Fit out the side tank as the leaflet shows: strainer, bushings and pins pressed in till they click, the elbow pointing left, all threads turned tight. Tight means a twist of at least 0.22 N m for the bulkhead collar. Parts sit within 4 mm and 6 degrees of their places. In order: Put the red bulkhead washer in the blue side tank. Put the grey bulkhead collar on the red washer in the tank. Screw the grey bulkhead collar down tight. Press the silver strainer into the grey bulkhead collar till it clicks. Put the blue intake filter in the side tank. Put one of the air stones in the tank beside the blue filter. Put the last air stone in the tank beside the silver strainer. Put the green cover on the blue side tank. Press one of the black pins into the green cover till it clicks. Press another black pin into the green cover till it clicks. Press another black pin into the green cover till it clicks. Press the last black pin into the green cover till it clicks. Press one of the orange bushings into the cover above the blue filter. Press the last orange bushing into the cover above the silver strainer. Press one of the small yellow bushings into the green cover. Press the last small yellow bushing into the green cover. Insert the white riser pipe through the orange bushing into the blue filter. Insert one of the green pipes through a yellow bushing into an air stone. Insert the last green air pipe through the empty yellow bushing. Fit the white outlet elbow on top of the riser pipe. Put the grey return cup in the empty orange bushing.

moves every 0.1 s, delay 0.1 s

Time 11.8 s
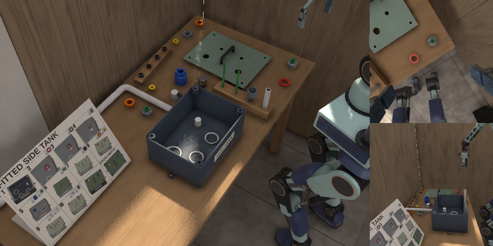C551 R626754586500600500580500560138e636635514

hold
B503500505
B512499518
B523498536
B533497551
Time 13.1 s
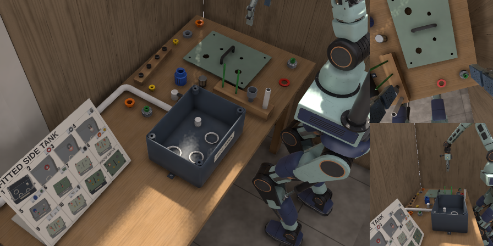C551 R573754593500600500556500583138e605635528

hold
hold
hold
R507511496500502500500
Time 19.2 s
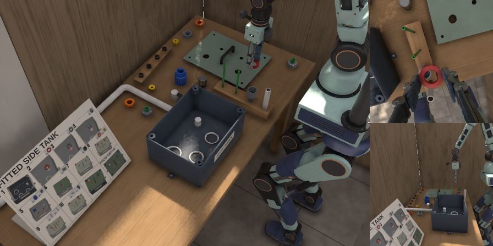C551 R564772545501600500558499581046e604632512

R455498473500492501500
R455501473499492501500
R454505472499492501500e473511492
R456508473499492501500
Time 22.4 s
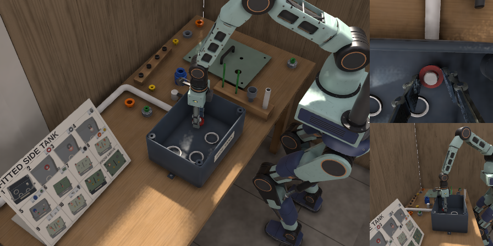C551 R514820513501600500530500595046e553671506

R499510500
R500510500
hold
R500502500
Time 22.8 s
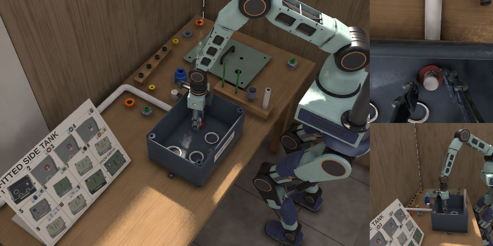C551 R513823513501600500530500595046e551674506

hold
hold
R500502500500500500515
hold
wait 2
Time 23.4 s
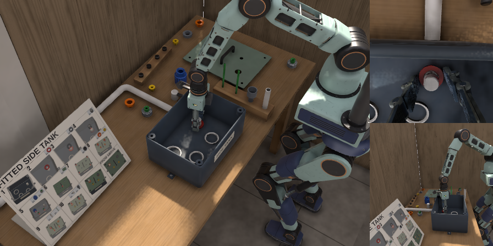C551 R513824513501600500530500595057e551675506

hold
hold
R501488500
R500474500
R499460500
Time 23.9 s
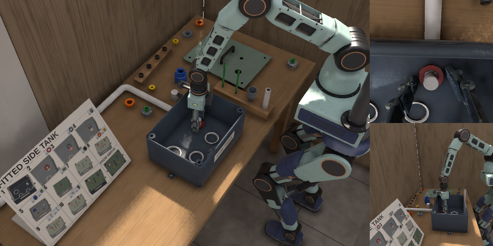C551 R513820513501600500530500595061e553670506

R500452501
R500448503500500500500
R499448506500500500507
R499452516500502501500
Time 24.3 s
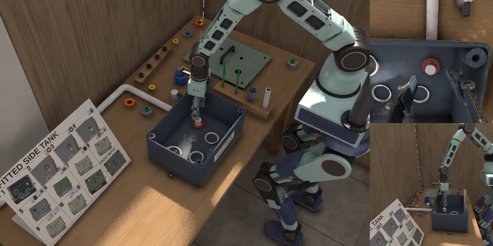C551 R513799514500600500530500595061e565655505

R499458527501504502500
R498466538501505503500
R496473545501505504500
R496482549502505504500
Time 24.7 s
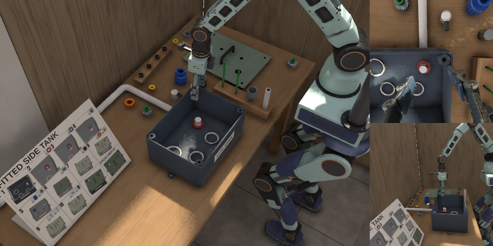C551 R513783524496600501535500594068e572648508

R496488552502506504500
R496494553503507505500
R497498554503507505500
R496501553503506505500
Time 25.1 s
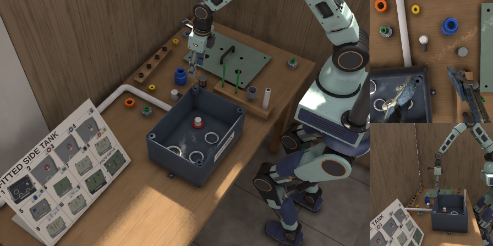C551 R511778546490599504543500590068e576647516

R496503554503506505500
R496506553503507505500
R496507552503507505500
R497510552504506505500
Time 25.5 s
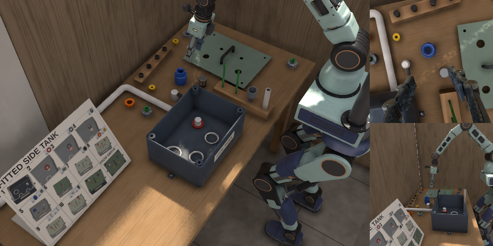C551 R509779572483598510553501585068e575653529

R497511552504506505500
R497513551504506505500
R496514551504506505500
R497516551504506504500
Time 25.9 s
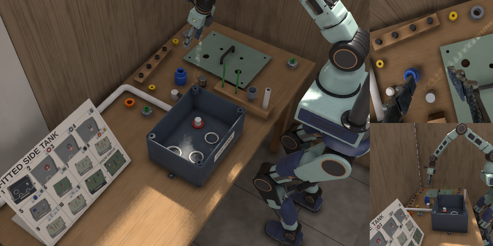C551 R508784592478596516559500581068e573659537

R497516550504506504500
R497518550504506504500
R497519549504506504500
R497521549504507504500
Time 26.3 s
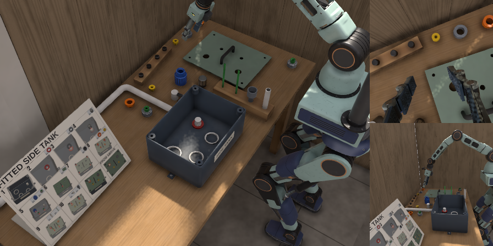C551 R506791614475594522566500575068e572670549

R496522548504506505500
R496524547504506504500
R497525547505506504500
R496525544505505504500
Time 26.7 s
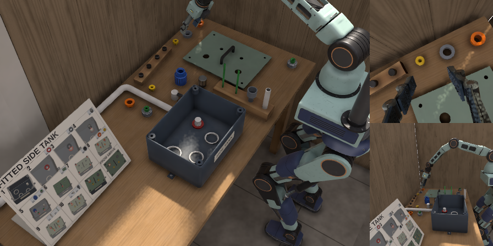C551 R505800635472591529573500568068e570686559

R497524540504505504500
R498521530503504503500
R498515520
R498507510502501501500
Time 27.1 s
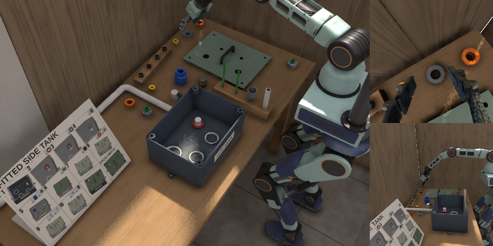C551 R504812653470589536578501563068e571709566

hold
hold
hold
R499509499500500500492
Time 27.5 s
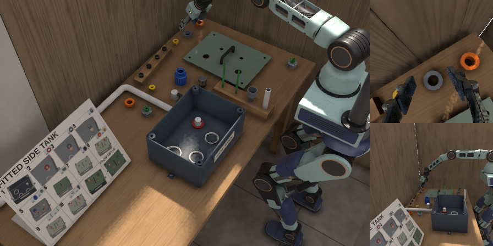C551 R504813655470588537578500562068e571710566

R498517499
R499521499
R499518499
R500516500
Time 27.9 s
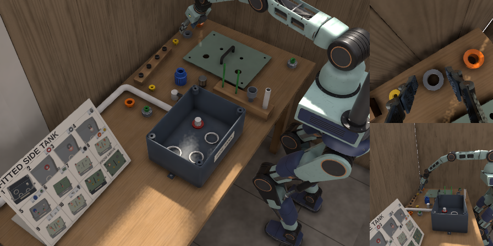C551 R503819654470588537578500562060e571717567

R500514500
R500508500
hold
hold
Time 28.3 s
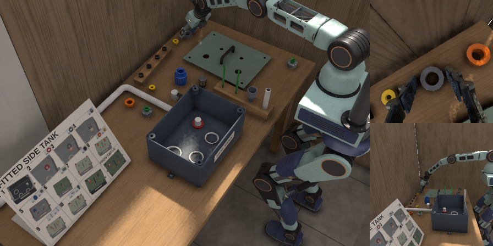C551 R503824654470588537578500562060e571720567

R500499500500500500460
R500500500500500500460
R500500500500500500460
R500500500500500500460
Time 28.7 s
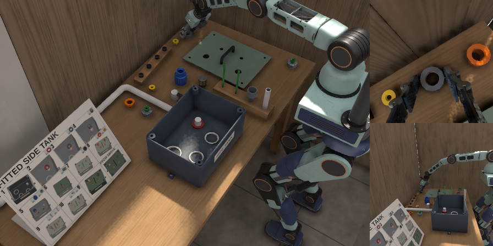C551 R503824654470588537578500562045e571720567

R500500500500500500490
R500500500500500500490
R500500500500500500490
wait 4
R500490498
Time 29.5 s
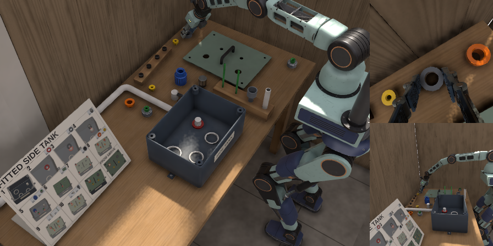C551 R503824654470588537578500562044e571720567

R500480494
R501471481500501500500
R503471468
R503470458500502500500
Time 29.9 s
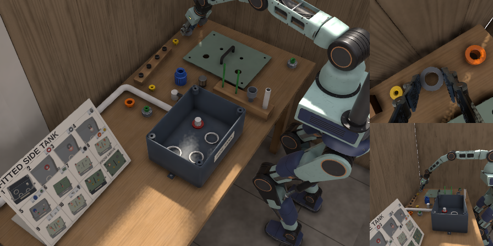C551 R504817651470588538579500562044e570708565

R504472453
R504474450499502499500
R504476449499503499500
R504478449
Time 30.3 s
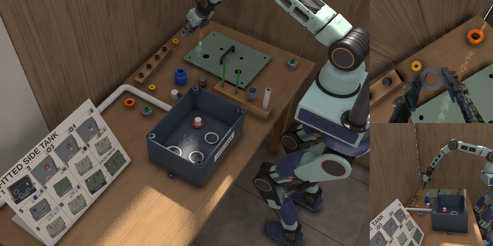C551 R505803628470587539580501560044e566679549

R503479449499502499500
R503481449499503499500
R504482448
R504482447500502499500
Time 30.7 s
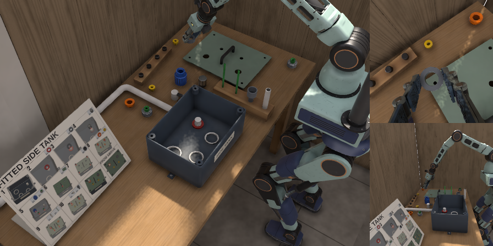C551 R507795609472588539582501557044e564669536

R504483447500503499500
R503484447500503499500
R503485447500503499500
R503487447
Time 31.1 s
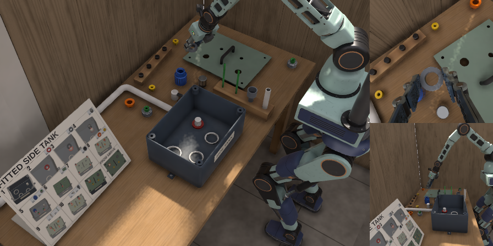C551 R508788585473588540584500555044e563659515

R503488446500502499500
R503489446500503499500
R503491444
R503493444500502500500
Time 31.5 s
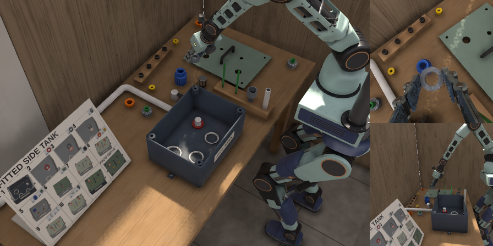C551 R510782562475588541585500552044e566654492

R503496444500503500500e514505442
R503499445500503500500e515510443
R503503445500502499500
R504510446500502499500
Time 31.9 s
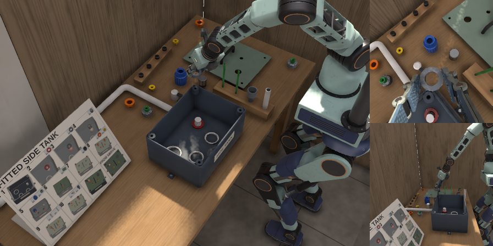C551 R512780538476588542587501549044e572655468

R504517449500502500500
R503526457500502500500
R502533469
R501532482
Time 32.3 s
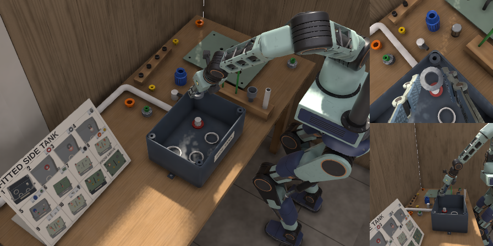C551 R514787517478588543589500546044e578664449

R500524492
R500513498
hold
R501500500
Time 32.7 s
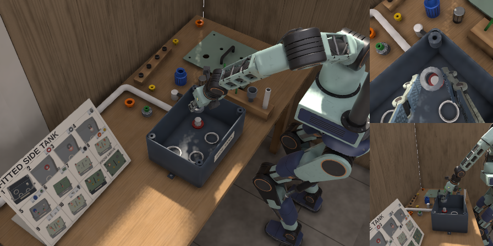C551 R514798512478588543589500546044e574671445

hold
hold
hold
R500512500
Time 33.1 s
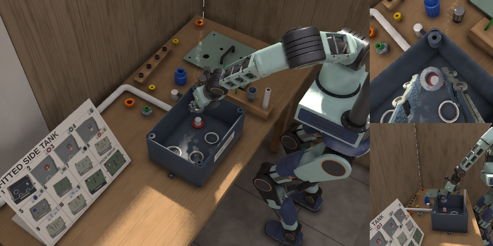C551 R514798512478588542589500546044e574670446

R500524500
R500530501500500500500
R500530500
R500525500
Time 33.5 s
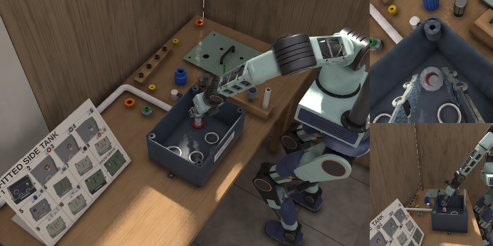C551 R514808512479588543589499545044e570676446

R500518500
R500514500
R500513499
R500513500
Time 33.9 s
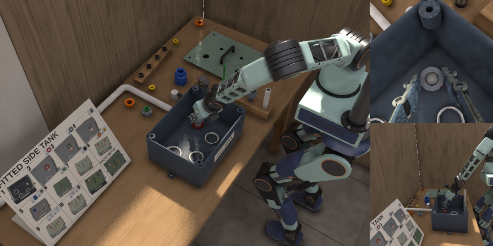C551 R514816512479588542589500546044e565682447

R500511500
R500507500
hold
hold
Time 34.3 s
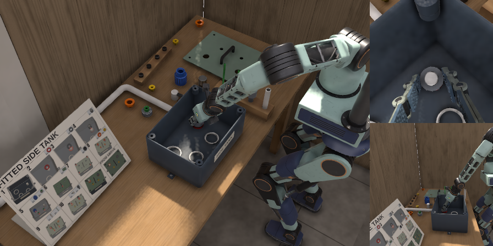C551 R514819512479588542589500546044e563685448

R500502500500500500514
hold
hold
hold
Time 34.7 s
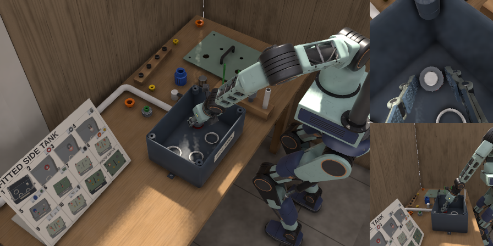C551 R514820512479588543589499546058e563685448

R500500500498500499500
R500500500494500497500
R500500501490500495500
R499500502487500493500
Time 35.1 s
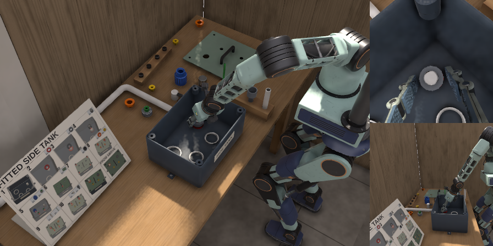C551 R514820512481591537589500546058e561683452

R499500502485500492500
R499500502484500492500
R500500502485500493500
R499499501485500493500
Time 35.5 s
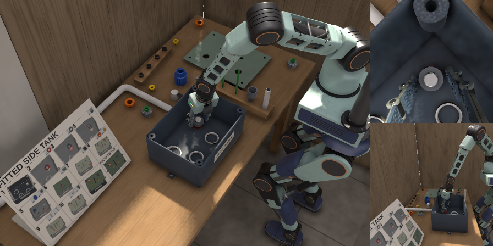C551 R514820513492598517589499546058e554674475

R499499501487500494500
R499500502491500496500
R500500501494494497500
R500500500497483499500
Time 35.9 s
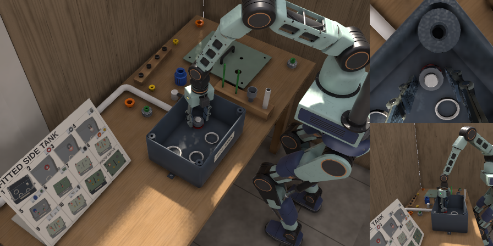C551 R513820513499600501588500547058e552673492

R500500500499470500500
R500500500500459500500
R500500500500452500500
R500500500500450500500
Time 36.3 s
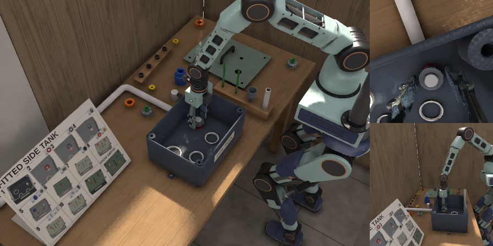C551 R513820513500600500555500583058e552672498

R500500500500451500500
R500500500500450500500
R500500500500450500500
R500500500500450500500
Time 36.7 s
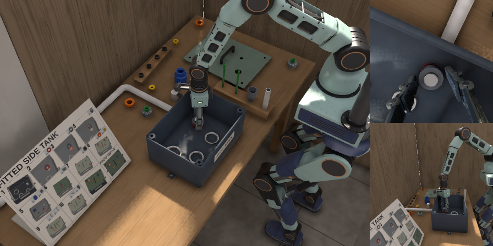C551 R513820513500600500483500598058e553671506

R500500500500451500500
R500500500500451500500
R500500500500451500500e502501514
R500500500500450500500
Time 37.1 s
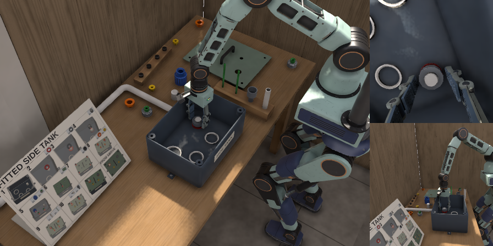C551 R513820513500600500420500560058e554672514

R500500500500451500500
R500500500500451500500
R500500500500450500500
R500500500500450500500
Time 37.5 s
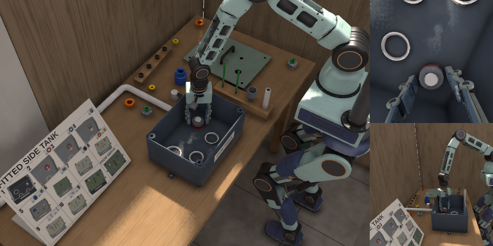C551 R513819513500600500402500479058e555673523

R500500500500451500500
R500500500500451500500
R500501500500450500500
R500501500500451500500
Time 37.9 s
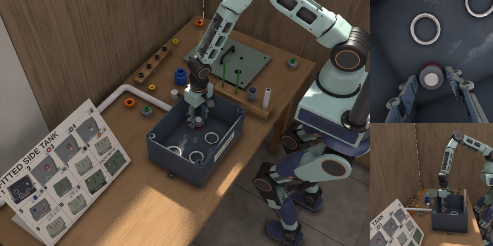C551 R513819513500600500435500424058e557675530

R500500500500455500500
R500500500499464500500
R500500500499477500500
R500500500500490500500
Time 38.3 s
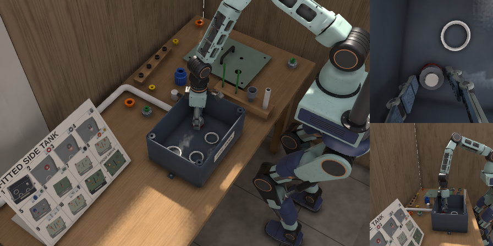C551 R513819513500600499493499400058e559678538

hold
hold
R500500500500500500460
R500500500500500500460
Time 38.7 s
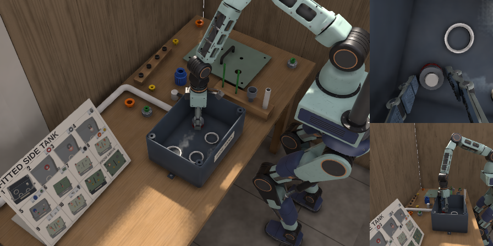C551 R513820513500600500495500400058e559678538

R500500500500500500460
R500500500500501500460
R500500500500500500490
R500500500500500500490
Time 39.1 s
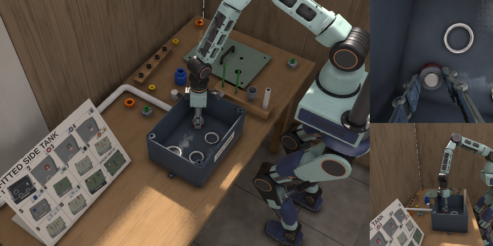C551 R513820513500600500494500400044e559678538

R500500500500507500490
R500500500500518500500
R500500500500531500500
R500500500500544500500
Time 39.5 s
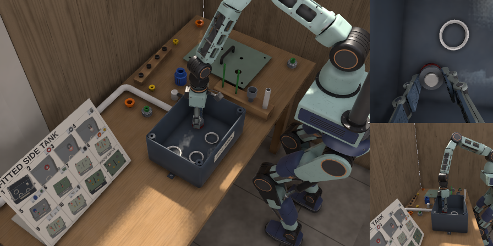C551 R513820513500600500476500403044e558678537

R500500500500551500500e495491478
R500500500500553500500
R500500500500553500500
R500500500500553500500
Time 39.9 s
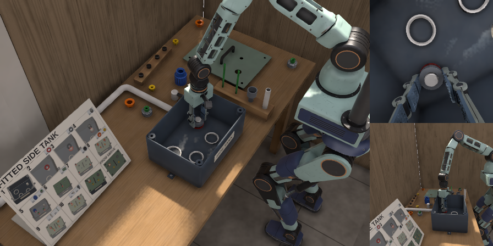C551 R513820513500600499416500446044e556675529

R500500500500552500500
R500500500500553500500
R500500500500553500500
R500500500500553500500
